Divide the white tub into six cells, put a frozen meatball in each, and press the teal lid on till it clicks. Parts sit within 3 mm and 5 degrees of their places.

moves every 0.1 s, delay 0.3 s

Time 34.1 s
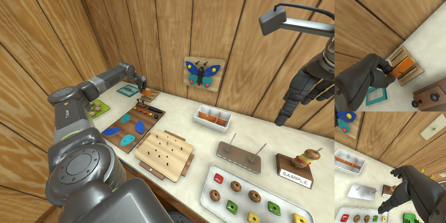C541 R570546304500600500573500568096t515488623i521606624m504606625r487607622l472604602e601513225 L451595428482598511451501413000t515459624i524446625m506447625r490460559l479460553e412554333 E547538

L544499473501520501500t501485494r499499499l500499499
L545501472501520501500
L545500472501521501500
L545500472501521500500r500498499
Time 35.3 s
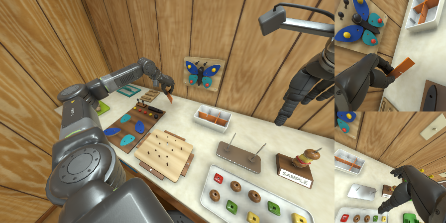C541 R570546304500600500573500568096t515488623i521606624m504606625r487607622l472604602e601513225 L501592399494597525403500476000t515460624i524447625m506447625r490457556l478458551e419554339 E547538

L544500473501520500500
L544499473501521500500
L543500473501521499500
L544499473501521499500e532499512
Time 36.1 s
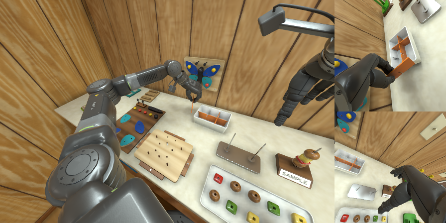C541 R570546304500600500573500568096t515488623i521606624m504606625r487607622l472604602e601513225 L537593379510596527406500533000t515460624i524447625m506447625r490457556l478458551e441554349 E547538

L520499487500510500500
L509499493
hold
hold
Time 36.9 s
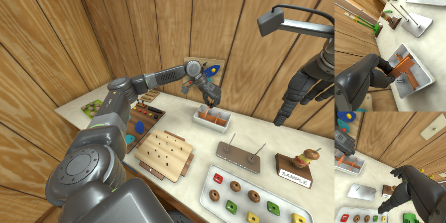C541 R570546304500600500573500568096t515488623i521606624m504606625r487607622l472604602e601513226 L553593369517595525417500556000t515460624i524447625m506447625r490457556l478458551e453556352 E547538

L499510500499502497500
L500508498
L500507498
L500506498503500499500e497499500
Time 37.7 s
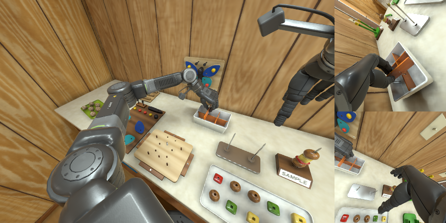C541 R570546304500600500573500568096t515488623i521606624m504606625r487607622l472604602e600513225 L553601370526594523420508559000t515460624i524447625m506447625r490457556l478458551e449560351 E547538

L501502499499500501500
L501502500497500502500
L501501500495500504500
L501501501493500505500
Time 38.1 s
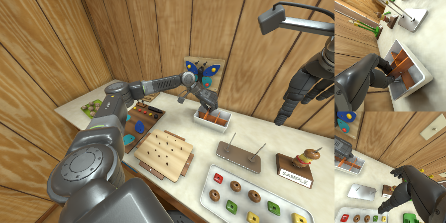C541 R570546304500600500573500569096t515488623i521606624m504606625r487607622l472604602e601512225 L553602370529592527420508560000t515460624i524447625m506447625r490457556l478458551e449561351 E547538

L502501500493500505500
L501504500495500504500
L500506499497500502500
L500509499498500502500
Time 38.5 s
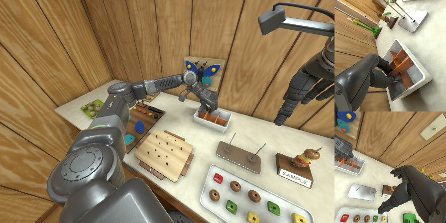C541 R570546304500600500573500568096t515488623i521606624m504606625r487607622l472604602e600513225 L553604370524595519420509559000t515460624i524447625m506447625r490457556l478458551e453561351 E547538

L500511499498500501500
L500511499498500502500
L500509500498500501500
L501504499499500501500
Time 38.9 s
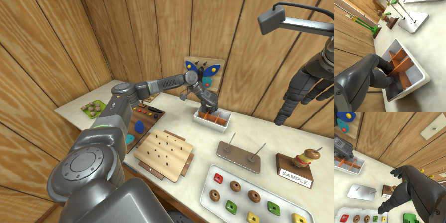C541 R569546304500600500573500568096t515488623i521606624m504606625r487607622l472604602e600512225 L554607371521597515419509559000t515460624i524447625m506447625r490457556l478458551e455562351 E547538

L500501499
hold
hold
Lt500491497i499504498m500505497
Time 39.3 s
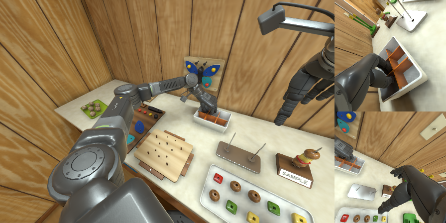C541 R569546304500600500573500568096t515488623i521606624m504606625r487607622l472604602e600512225 L554610371520597512419509558000t515460624i524447625m506447625r490457556l478458551e456563351 E547538

L500499499t500498500i500501500m500501500
Lt500501500i500499500m500499500
L500497499t500501500i500498500m500498500
L500490499t500502500i500498500m500498500
L500481499t500502500i500497500m500497500
L500471498t500507500i500493500m500493500r500502502l500501502e500487501
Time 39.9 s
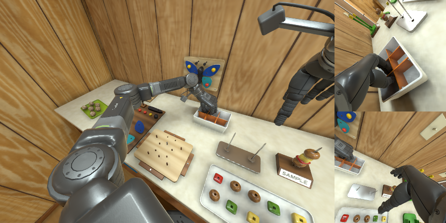C541 R570546304500600500573500568096t515488623i521606624m504606625r487607622l472604602e600513226 L554610371520597513419509558001t515461625i524445626m506446626r490457556l478458551e456563351 E547538

L500468498r500501504l500501503
L500471498r500502507l501502506
L500478498l500501504
L500487499r500500504l500500503
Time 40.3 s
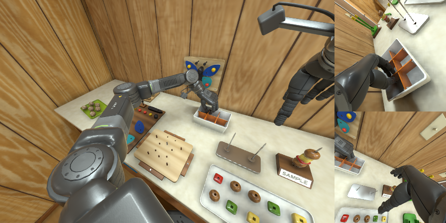C541 R569546304500600500573500569096t515488623i521606624m504606625r487607622l472604602e600512225 L554603371520597513419509558010t515466625i524440625m506440625r490458557l478459552e456559352 E547538

Lr500500502l500500502
Lr500500502
hold
Lr500500502l500500501
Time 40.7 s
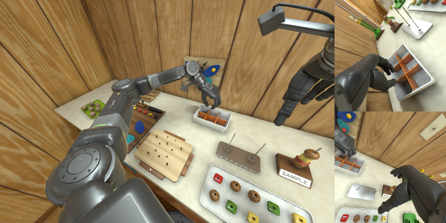C541 R570546304500600500573500568096t515488623i521606624m504606625r487607622l472604602e600513225 L554595371519597513419509558016t515469625i524437625m506438625r490459563l478460557e456558352 E547538

R500496498 L500496498r500501501
R499490498e498494500 L500489498r500501501e503506498
R499481497e497486499 L500479498l501501501e505506496
R499474497e496480498 L499473498e508503494
R499471497e495478498 L500471498e509497494
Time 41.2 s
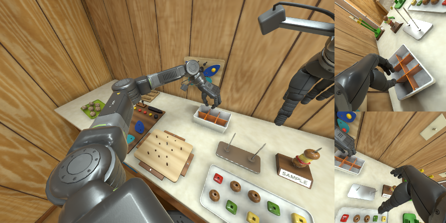C541 R570545304500600500573500568096t515488623i521606624m504606625r487607622l472604602e600512225 L554594371520597513419509558016t515469625i524437625m506438626r490460566l478460559e457559352 E547538

R500476498e496480499 L500476499e508494495
R501480499e497482499 L501480499500500500500e506491495
R501481499e498482499 L500481499e505490495
R500479499e497480499 L500479499e506489495
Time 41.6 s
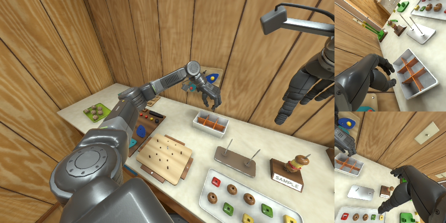C540 R572544306500600500573500568096t515488623i521606624m504606625r487607622l472604602e602513227 L557593374520597513419509558016t515469625i524437625m506438626r490460566l479461559e463567353 E547538

R500479499e497480499 L500478499e507489495
R500480499e498481500 L501479498e508490495
R501481499e499482500 L500482498e508492494
R501486499e500483500 L501486499e508494493
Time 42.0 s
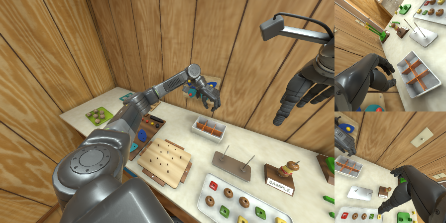C539 R575545308500600500573500568096t515488623i521606624m504606625r487607622l472604602e603514229 L559594376520597512419509558016t515469625i524437625m506438626r490460566l479461559e468572353 E547538

Re501491500 Le507500494
hold
L499500498
hold
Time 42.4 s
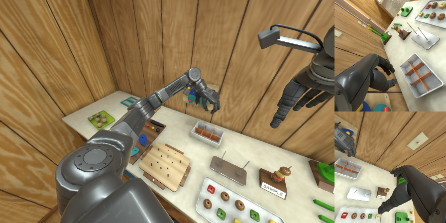C538 R577548310500600500573500568096t515488623i521606624m504606625r487607622l472604602e604516230 L561597377520597512419509558016t515469625i524437625m506438626r490460566l479461559e472578352 E547537

hold
hold
B498503500
B491512501
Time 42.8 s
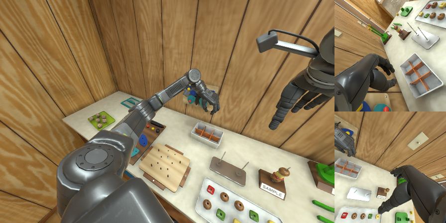C538 R577548310500600500573500568096t515488623i521606624m504606625r487607622l472604602e604516230 L561597377520597512419509558016t515469625i524437625m506438626r490460566l479461559e472579351 E547538

B481525502
B472537502
B467544503
B466547503
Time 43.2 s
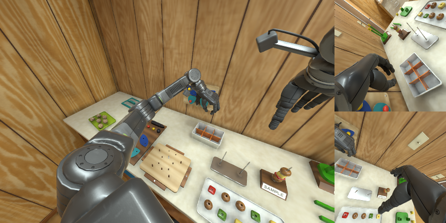C538 R576549310499600500573501568096t515488623i521606624m504606625r487607622l472604602e601516230 L560598377519597513419508559016t515469625i524437625m506438626r490460566l479461559e468579352 E547538

B468544503
B473536502
L508500498500500501500 B481524502
B492511501
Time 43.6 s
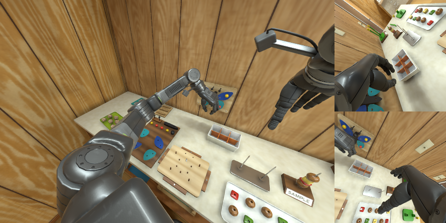C538 R577547310501600500573500568096t515488623i521606624m504606625r487607622l472604602e606516230 L561597377521597512419510558016t515469625i524437625m506438626r490460566l479461559e474579351 E547538

hold
L504500499
hold
hold
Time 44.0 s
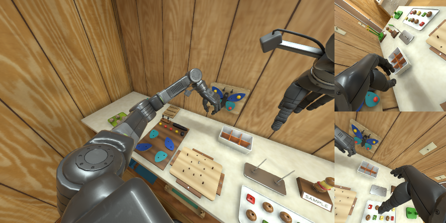C538 R578548309500600500573500568096t515488623i521606624m504606625r487607622l472604602e607517229 L562597377520597512419509558016t515469625i524437625m506438626r490460566l479461559e475578351 E547538

hold
hold
hold
hold
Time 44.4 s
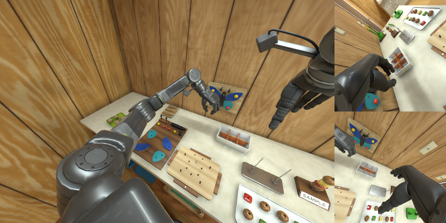C538 R576548310500600500573500568096t515488623i521606624m504606625r487607622l472604602e604516230 L561597377520597512419509558016t515469625i524437625m506438626r490460566l479461559e472578351 E547538

hold
hold
Lt500501500i500498500
Lt500509502i499489503m499505496
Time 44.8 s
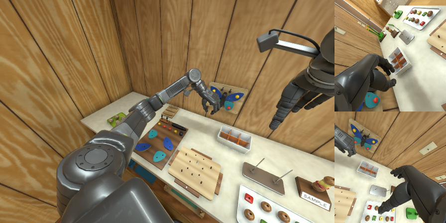C538 R577548310500600500573500568096t515488623i521606624m504606625r487607622l472604602e604516230 L561597377520597512419509558016t515469625i524437625m506438626r490460566l479461559e472578352 E547538

Lt500524502i498473502m499518478
Lt500536500i496465500m500519461
Lt501534497i494469496m501510459
Lt501522496i494482496m501503474
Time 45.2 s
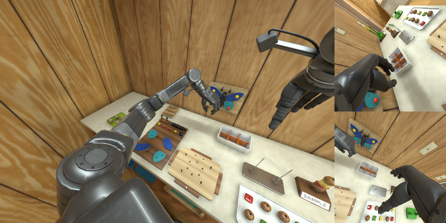C538 R577548310500600500573500568096t515488623i521606624m504606625r487607622l472604602e604516230 L561597377520597512419509558027t515478626i523425628m505445619r490460566l479461559e472578351 E547538

Li495493497
Lm500500494
hold
L497499499t500493501i500503500
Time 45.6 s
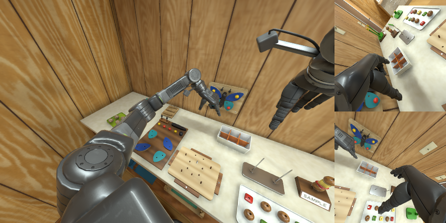C538 R577548310500600500573500568096t515488623i521606624m504606625r487607622l472604602e604516230 L561597377520597512419509558069t515511623i516396625m506457578r490460566l479461559e472578352 E547538

L485502499t500487501i500508500
L470506500499500501500t500485501i500510500
L455510502499499502500t500487500
L446513503499499503500t500487500i500508499
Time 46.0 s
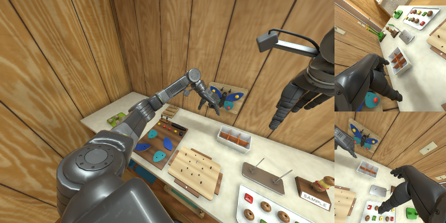C538 R577548310500600500573500568096t515488623i521606624m504606625r487607622l472604602e604516230 L559598377520597512419509558061t516505624i515402626m506456574r490460566l479461559e470579352 E547538

L442514504499499503500t500486500i500512500
L443514503498499502500t500488500i500512500
L442514503498499502500t499500500i500504500
L443513503498499503500t500496500i500504500m500500499r500500499
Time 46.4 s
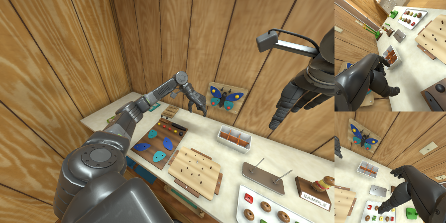C538 R577548310500600500573500568096t515488623i521606624m504606625r487607622l472604602e605516230 L539603379517598511418507557038t516489624i515415625m506456574r490460566l479461559e453580350 E547538

L442513503498499503500t500501500m500501500r500499500
L442513502498499503500t500497500i500505500
L442514503498499503500i500502500e458471484
L442514503t500492499i500508499m500500499r500500499l500500499
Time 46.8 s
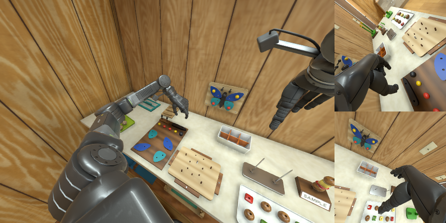C538 R577548310500600500573500568096t515488623i521606624m504606625r487607622l472604602e605516230 L516609381514599509417506556029t515483624i515422625m506456574r490460566l479461559e434577345 E547538

L442514503498499503500t500498500i500502500m500499500r500501500l500500501
L442514503t500496500i500504500l501500500
L442513503498499503500t500502500i500498500r500500501l500500501
L442513504499499503500i500499500
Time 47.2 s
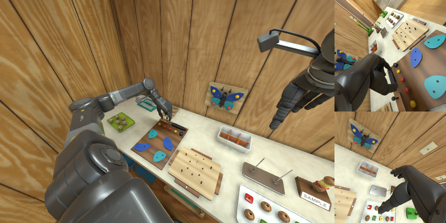C538 R577548310500600500573500568096t515488623i521606624m504606625r487607622l472604602e605516230 L493615382510599507416505555021t515479624i515428625m506457573r490460565l479461559e418564338 E547538

L442513503498499503500
L442512503498499502500
L441510503498499502500
L442507503499499503500
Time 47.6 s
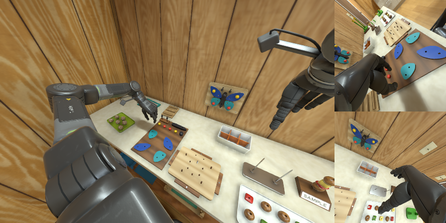C538 R577548310500600500573500568096t515488623i521606624m504606625r487607622l472604602e605516230 L469621384507600505415503553024t515480624i515426625m506456574r490460566l479461560e413548334 E547538

L441505503499499503500
L441504503498499503500
L441504503498499503500
L444504503498499503500
